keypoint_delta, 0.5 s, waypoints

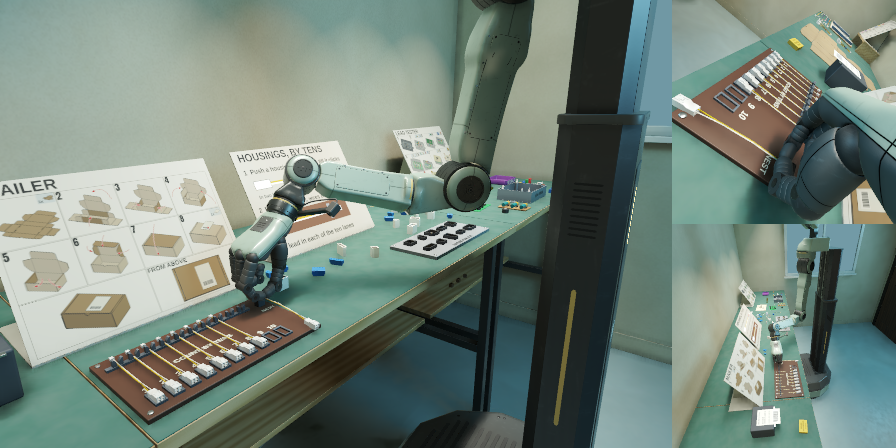R -147 355 765, -5 100 -8, -62 -9 -78, 0, tips 25 50 129, 25 64 131, 8 53 83, -13 49 74. Base. Camera 1157, 0 26 96, 100 2 0

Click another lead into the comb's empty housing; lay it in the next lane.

R504497496501500501500500501t498503498i501496498m500500500r500500500 B500500500
